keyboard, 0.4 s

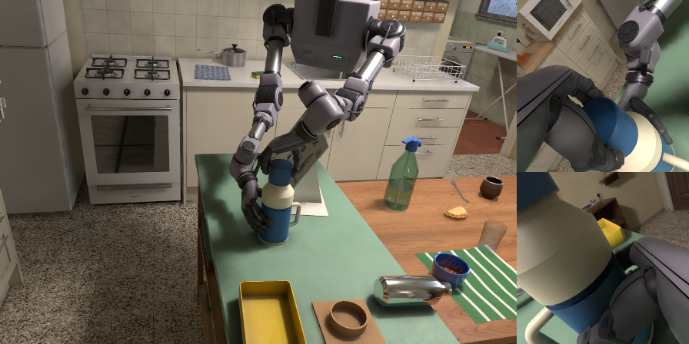R 104 683 1029, 80 43 -42, -47 0 -88, 86, tips 15 -1 125, 25 101 125, 5 99 126, -15 98 123, -38 93 107. L 107 525 1027, 0 100 0, 94 0 -35, 59, tips 15 -10 124, 24 -83 125, 5 -85 126, -14 -80 122, -35 -80 110. Base. Camera 1582, 4 46 89, 100 -8 0

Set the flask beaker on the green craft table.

R> x15 L> r1 q17 x16 thumb 2 -8 -4 index -1 7 -3 middle 0 6 -2 ring 0 3 0 little 0 2 0
